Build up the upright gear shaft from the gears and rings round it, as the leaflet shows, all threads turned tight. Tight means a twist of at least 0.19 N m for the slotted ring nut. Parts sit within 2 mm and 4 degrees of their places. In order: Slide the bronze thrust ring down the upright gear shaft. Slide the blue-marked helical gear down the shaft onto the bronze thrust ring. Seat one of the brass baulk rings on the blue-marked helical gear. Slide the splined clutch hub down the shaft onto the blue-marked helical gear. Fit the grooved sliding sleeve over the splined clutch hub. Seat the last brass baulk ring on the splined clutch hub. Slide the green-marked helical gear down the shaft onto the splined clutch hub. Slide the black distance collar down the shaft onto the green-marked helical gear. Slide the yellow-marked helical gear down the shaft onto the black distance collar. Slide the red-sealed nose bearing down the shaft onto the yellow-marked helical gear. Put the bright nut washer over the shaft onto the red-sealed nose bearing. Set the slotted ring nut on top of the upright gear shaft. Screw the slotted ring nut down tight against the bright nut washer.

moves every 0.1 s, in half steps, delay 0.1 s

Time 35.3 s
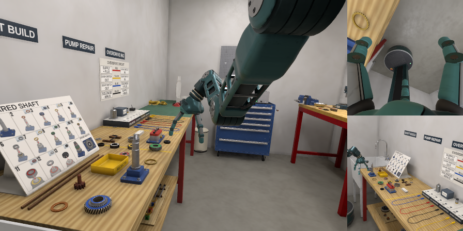C512 R521563463500600500600500491148t500416653i573542653m427542653e540526398

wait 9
R499496498
R496476495503500500500t500506500i495497500m505497500
R492452488507502502500t500512500i490494500m510494500
R480436470517502504500t500511500i490494500m510494500
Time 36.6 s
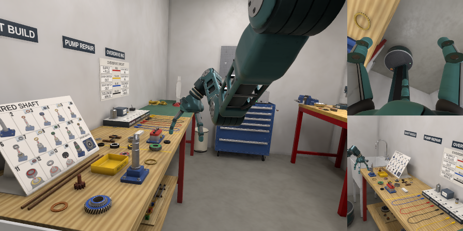C512 R520560462500600502600500491145t500419653i570540653m430540653e540526398

R466432448526502506500t500509500i491495500m509495500
R453444430533502508500t500506500i491495500m509495500
R442462421533502511500t500505500i491495500m509495500
R434480417526502515500t500505500i491495500m509495500
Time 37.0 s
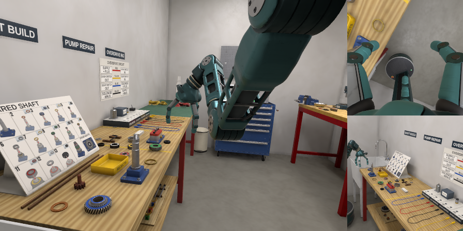C512 R511547450494597524599509490115t500432653i556532653m444532653e537538386

R428490414517502514500t500507500i491495500m509495500
R423500413508502512500t500508500i490495500m509495500
R420508416498502510500t500508500i490494500m510494500
R418516417492502509500t500508500i490494500m510494500
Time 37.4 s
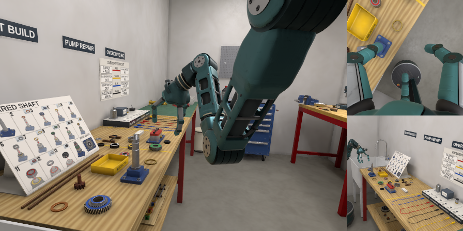C512 R497546434487594532598518490096t500440653i547527653m453527653e533545375

R418520420492502509500t500508499i490494494m510494495
R416526422492502509500t500508500i490494490m510494490
R416530424492502509500t500508500i492495489m510494487
R416534427492502509500t500511494m504498493
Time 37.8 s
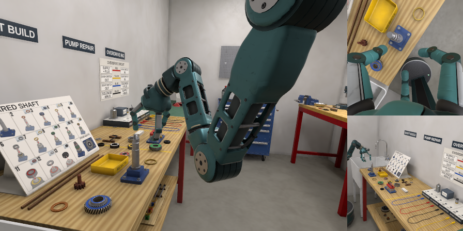C512 R478551415481594527596523486066t500451653i532519644m468518644e526551360

R416536430494500511500t500512491i497498495m503498495
R416540430492500509500t500511489
R416542433492502509500t500505494
R415546436491502508500t500503495i500500499m500500499
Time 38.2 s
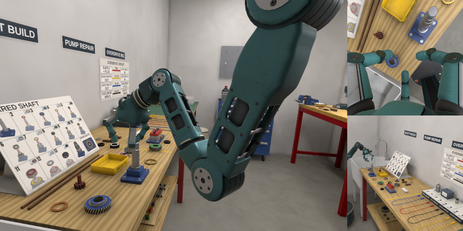C512 R460559401475594522594529484052t500465642i529517639m471517639e525554349

R415548438489500509500t500503500i498499499m502499499
R414552440488500505500t500507500i490494495m510494495
R413554443489500502500t500500499i501500500m499500500
R415554447490500501500
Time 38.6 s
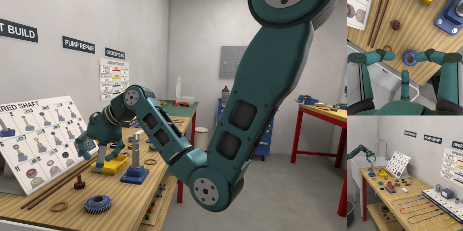C512 R445569389473595516594530481041t500469641i524514637m476514637e523554345

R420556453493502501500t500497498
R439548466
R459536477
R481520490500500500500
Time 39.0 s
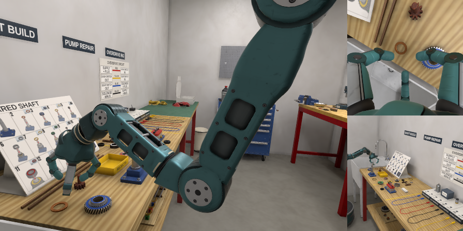C512 R430579380473596512593529479051t500466639i529517639m471517639e518553343

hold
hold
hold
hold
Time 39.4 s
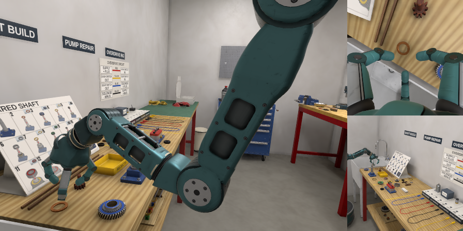C512 R428581379473596512594529479051t500466639i529517639m471517639e517553343

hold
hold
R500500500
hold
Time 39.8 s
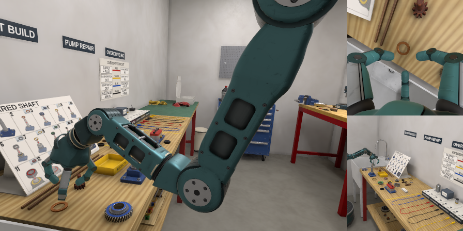C512 R428581379473596512593529479051t500466639i529517639m471517639e517553343

R497504500499500498500
R490514504495500491500
R481524506493500485500
R475536508490500479500
R475542508489500475500
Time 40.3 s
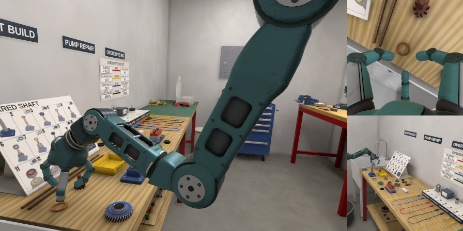C512 R426585380480598508595521478051t500466639i529517639m471517639e510550346

R480540507490500477500
R484538506493500480500
R491536502494500484500
R494534502495500488500
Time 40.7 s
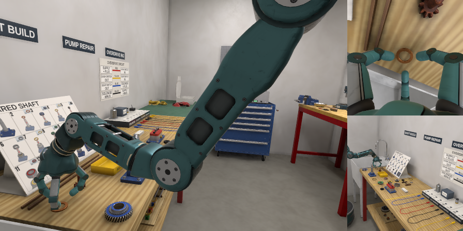C512 R423592381495600502597505477051t500466639i529517639m471517639e502546349

R497530500
R498524501
hold
hold
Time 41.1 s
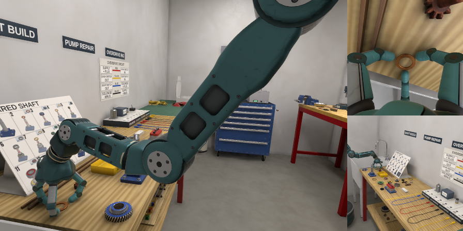C512 R422598381500600500597500477051t500467638i529517638m471517638e499543350

R502508499t500500499i499499499m501499499
R502504499t500505499i495497499m505497499
Rt500505499
Rt500504499
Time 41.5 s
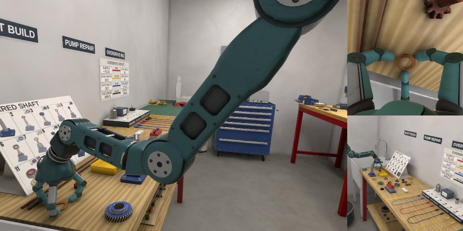C512 R422598381500600500597500477045t500469637i527516637m473515637e499544350

R503500500i495497500m505497500
Ri499500500m501500500
Rt500506500
Rt500504499i497498498m503498498
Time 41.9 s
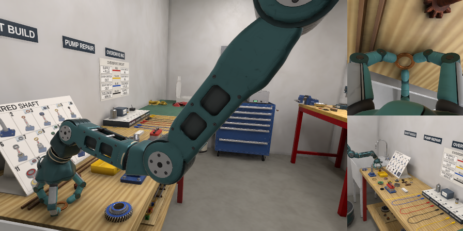C512 R422598381500600500597500477039t500471636i524514637m476514637e499544350

Rt500504498i495497497m505497497
Ri494497497m506497497
R500500500t500502499
R501486502i494497497m507497497
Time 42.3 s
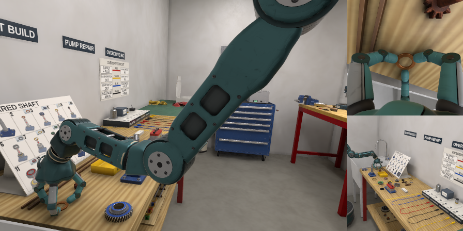C512 R422598381500600500597500477038t500474636i524514636m476514636e499544350

R504468505501500504500t500503498i493496497m507496497
R515446514505500512500t500504498i492496497m508496497
R525434523507500518500t500505497i492496496m508496496
R536428532512500524500t500506497i491495495m509495495
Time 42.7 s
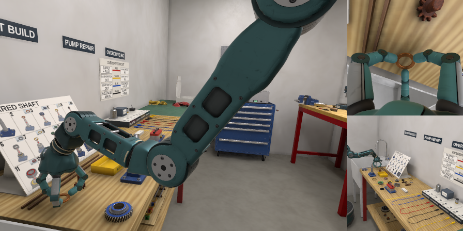C512 R425588384493600503597508478038t500473636i524514637m476514637e504546350

R541428538515500527500
R546430545518500527500
R550432549519500526500
R555432555516502518500
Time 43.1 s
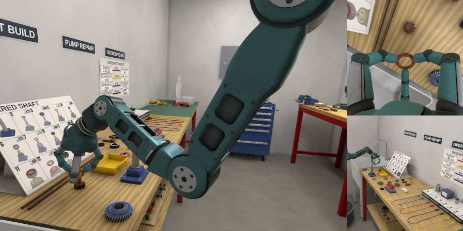C512 R432575392476596513594526479038t500473636i524514637m476514637e512550349

R558432561511502506500
R558432564507502499500
R557434567503502492500
R556438565496502483500
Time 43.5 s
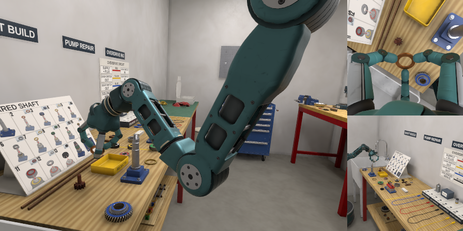C512 R445559406472594521593532480038t500473636i524514637m476514637e516550355

R555438564488502476500
R554444562482502473500
R552448561479502473500
R554450562478504474500i490496495m510495495
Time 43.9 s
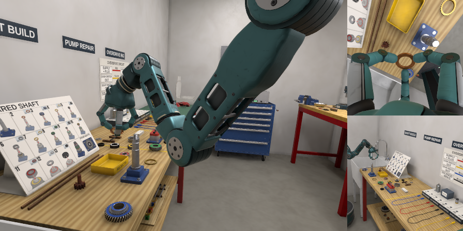C512 R456549417487598513596516477038t500473636i524514637m476514637e511543368

R552452561479504479500
R545466549487502488500i490496495m510495495
R534482537495502494500i490496495m510495495
R518494518i490496495m510495495
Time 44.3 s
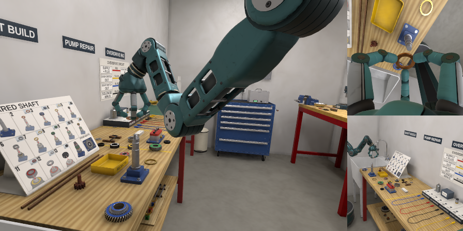C512 R466541428499600501597501475037t500473636i524514637m476514637e508530384

Ri490496495m510496495
R499500498500500500500i490496495m510496495
Ri490496495m510496495
R500502500i490496495m510496495
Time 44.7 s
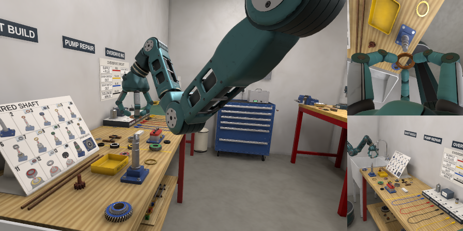C512 R467540430500600500597500474037t500473636i524514637m476514637e509529386

R500520500497500500500i490496495m510496495
R500542500496500501500i490496495m510496495
R499564498493500501500i490496495m510496495
R500574497493500501500i490496495m510496495
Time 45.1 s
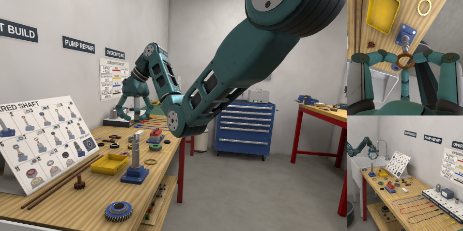C512 R467548430500600497597500474037t500473636i524514637m476514637e511532383

R500572497i490496495m510496495
R500562500i490496495m510496495
R500550500i490496495m510496495
R500542500i490496495m510496495
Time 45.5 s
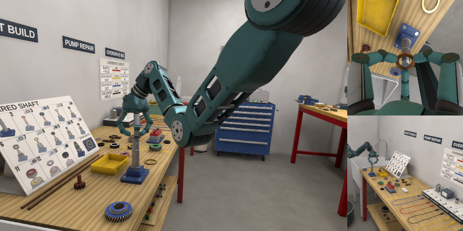C512 R467560430500600495597499474037t500473636i524514637m476514637e513536380

R500538500i490496495m510496495
R500540500i490496495m510496495
R500538500i490497495m510496495
R500538500i490497495m511496495
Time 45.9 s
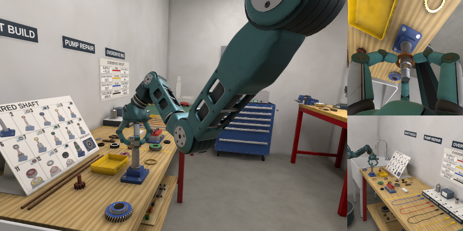C512 R467569430499600495597499474037t500473636i524514637m476514637e515539377

R502540499i490497495m511496495
R500544500i490497495m511496495
R498536501t500506496i490497495m511496494
R498528501i490497495m510496494
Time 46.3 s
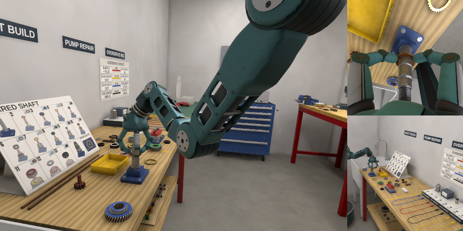C512 R467576429500600495597499474037t500473636i524514636m477514637e516541375

Ri490497495m511496494
R500504500i490497495m511496494
Ri490497495m511496494
Ri490497495m511496494
Rt500506498i490497496m511496495
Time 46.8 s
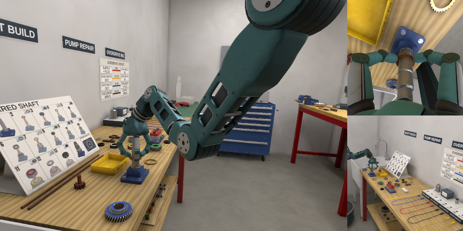C512 R467579429499600495597499474037t500474636i524514636m476514637e517542374

Rt500499504i496500503m505500502
Rt500481515i514510515m487509515
Rt500456517i536522517m464522517
Rt500449511i547527511m453527511
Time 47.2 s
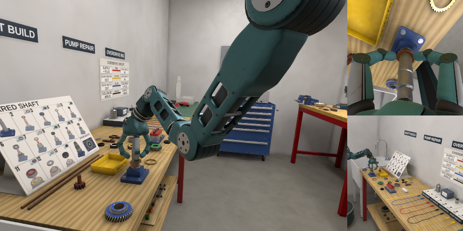C512 R467579429499600495597499474053t500464647i530517646m471517646e517542374

Rt500462502m464521502
Rt500481498
Ri507504498m493504498
hold
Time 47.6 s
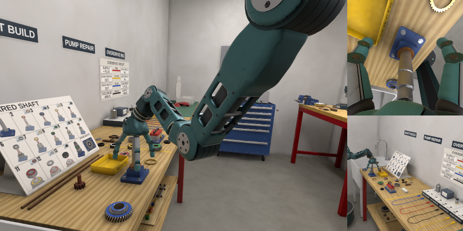C512 R467579429499600495597499474148t500417653i571541653m429541653e517542374

R500496500t500505500i498499500m501499500
R500478500t500512500i493496500m507496500
R498454501t500513500i490494500m510494500
R498424501t500509499i491495499m509495499
R502408499t500505499i491495499m509495499
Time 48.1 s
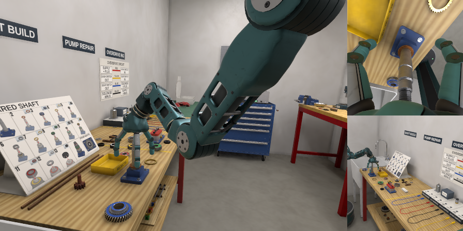C512 R467575430499600495597499474133t500427653i566538653m434538653e516541375

R508416488t500504500i491495500m509495500
R515438471503500503500t500505500i495497500m504497500
R527472442511500509500i499499500
R533500416519502513500t500499501i494497501m506497501
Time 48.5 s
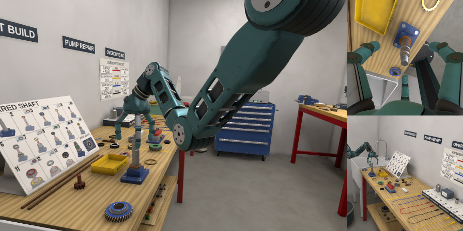C512 R468558427498600497597501474113t500434652i555532652m444532652e514538378

R531520404524502516500t500498500i499499500m502499500
R524526403525502520500t500503500
R516532402521500521500t500506500i495497500m504497500
R509536400514500519500t500503500i501500500m499500500
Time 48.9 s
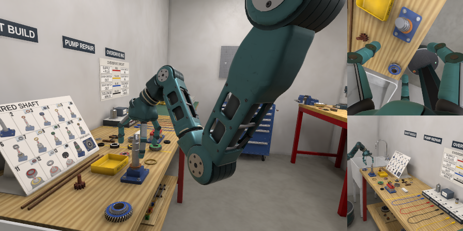C512 R475561407484598515595519474109t500436653i553531653m447531653e529554351

R500538399503498513500
R493540397495498510500
R483542404494498505500
R480544412494498502500
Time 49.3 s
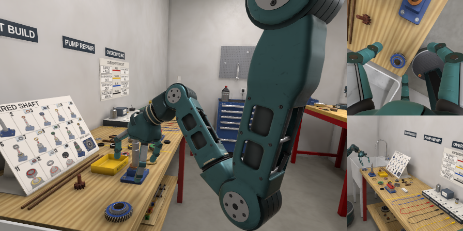C512 R475568389476595518593528476107t500438653i553531653m447531653e539558335

R479538433497496500500
R483532456
R490518479
hold
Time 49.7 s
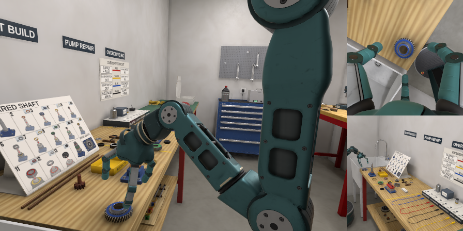C512 R471575374475596515593528477108t500438653i554531653m446531653e548557327

hold
hold
R491512505493500492500t500504500i496498500m504498500
R482524510487500482500
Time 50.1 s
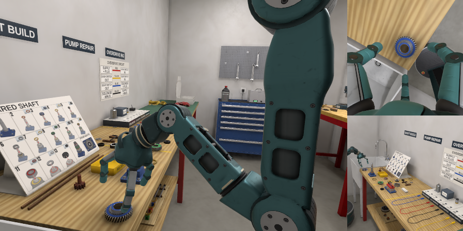C512 R470576374475596515593528477108t500438653i554531653m446531653e548557327

R476536515485500473500t500504500
R475542517482500470500t500503500i496498500m504498500
R481546511483500475500i496498500m504498500
R490546506489500481500t500502500i496498500m504498500
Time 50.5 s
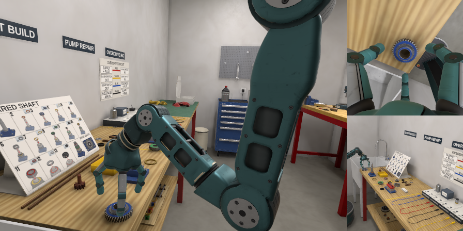C512 R466584376494600503596507475098t500442653i549528653m451528653e537558335

R497542500t500502500i496498500m504498500
R499534498t500503500i496498500m504498500
R502522499500500500500t500504500i496498500m504498500
Rt500504500i496498500m504498500
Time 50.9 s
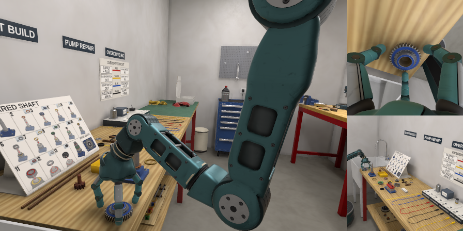C512 R466593376500600500597500475088t500446653i544526653m456526653e534557337

Rt500504500i496498500m504498500
Rt500505500i496497500m504497500
Rt500505500i496497500m504497500
Rt500505500i496497500m504497500
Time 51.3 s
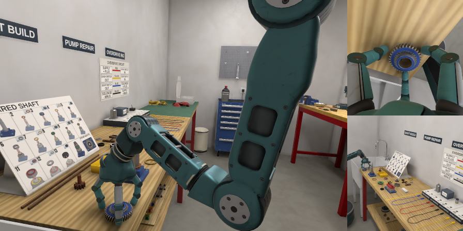C512 R466593376500600500597500475077t500452653i540523653m460523653e534557337

Rt500505500i495497500m501500500
Rt500505500i495497500
Rt500505500i500500499
Rt500505500
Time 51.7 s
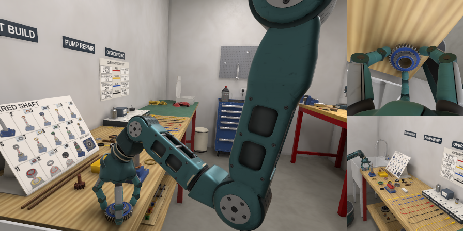C512 R466593376500600500597500475072t500457653i538522652m460523653e534557337

Rt500508498i489494497m511494497
Rt500522493i470483489m530483489
Rt500535485i455474476m545474476
Rt500538483i453473472m548473473
R500496500
R501484504
R501466510501500504500
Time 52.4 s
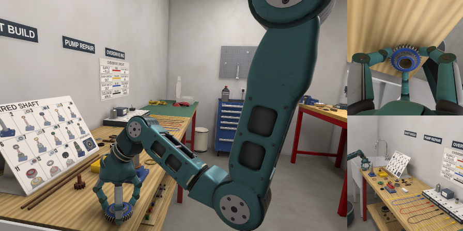C512 R466593376500600500597500475067t500460652i536521652m462522652e534557337

R501444523505500509500t500536484i453474472m548473473
R502428533509500513500
R504418544514500519500
R506418550518500524500
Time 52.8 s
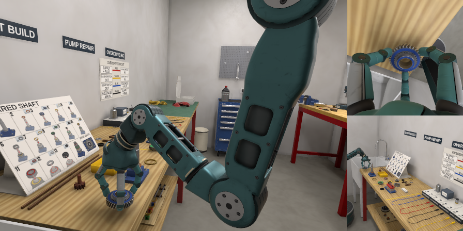C512 R466583381495600503597506475067t500460652i536521652m462522652e532557339

R507418557521500524500
R505418561520500520500i453474472m548474473
R503420568516500513500i453474472m548474473
R503422574510502502500i453474472m548474473
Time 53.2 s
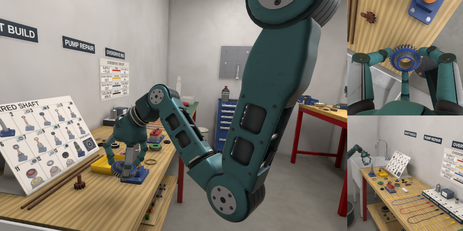C512 R466567392479596516594525477067t500461652i536521652m462522652e532556342

R501426578499502490500i453475472m548474473
R500430582489500481500i453475472m548474473
R499438585480500477500i453475472m548474473
R502446585478500477500i453475472m548474473
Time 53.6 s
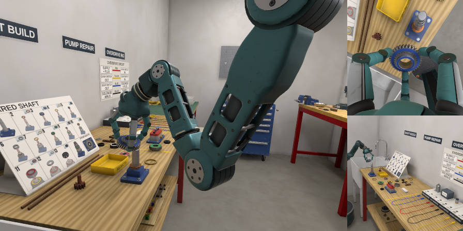C512 R466552408483597517595521477067t500461652i536521652m462522652e520549360

R504462584480500480500i453475472m548474473
R504480581483500483500i453475472m548475473
R503504558489502491500i453475472m548475473
R502520533496502495500i452475472m548475473
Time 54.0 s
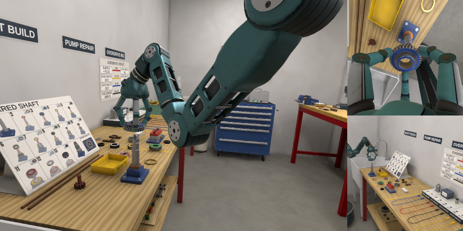C512 R467545427499600500597501475067t500461652i536521652m462522652e510532383

R501518510i452475472m548475473
R498506501i452475472m549475473
Ri452476472m549475473
Ri452476472m549475473
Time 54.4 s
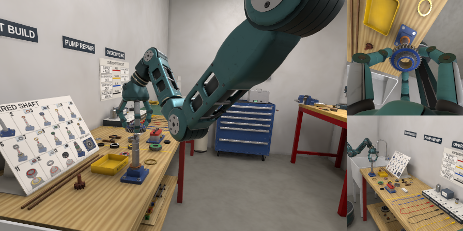C512 R467548430500600500597500474067t500461652i536521652m462522652e511533383

R502498499i452476472m549475473
R500512500i452476472m549475473
R499528498i452476472m549475473
R500540497i452476472m549475473
